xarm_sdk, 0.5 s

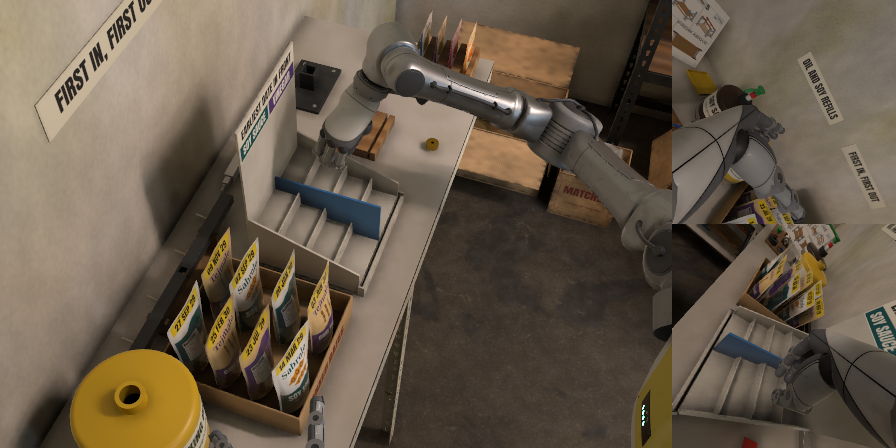R 612 -540 164, 15 -24 -96, 52 84 -13, 18, tips 16 34 134, 25 68 136, 6 68 135, -11 68 131. L 620 91 383, 43 -90 2, -88 -42 24, 104, tips 9 10 133, 25 -112 135, 7 -113 135, -11 -113 131. Base. Camera 489 481 1294, 8 -60 -79, -99 -14 0
right.set_servo_cartesian([612.0, -540.1, 164.3, -172.5, 14.4, 150.1])
right.set_gripper_position(148)
right.move_thumb(15.8, 33.7, 134.2)
right.move_index(24.8, 68.0, 135.7)
right.move_middle(6.3, 67.9, 135.2)
right.move_ring(-11.4, 68.5, 131.4)
left.set_servo_cartesian([620.0, 91.4, 383.4, 85.2, -75.9, 30.4])
left.set_gripper_position(850)
left.move_thumb(8.8, 9.9, 133.1)
left.move_index(24.9, -112.5, 134.8)
left.move_middle(6.5, -112.5, 135.3)
left.move_ring(-11.4, -113.2, 131.3)
base.move(0.0, 0.0, 0.0)

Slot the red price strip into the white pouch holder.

right.set_servo_cartesian([608.8, -645.2, 158.1, -175.7, 1.1, 111.1])
right.set_gripper_position(152)
right.move_thumb(15.6, 33.8, 134.3)
right.move_index(24.6, 68.3, 135.8)
right.move_middle(6.4, 68.1, 135.3)
right.move_ring(-11.3, 68.3, 131.4)
left.set_servo_cartesian([619.8, 91.5, 383.4, 84.8, -75.9, 30.7])
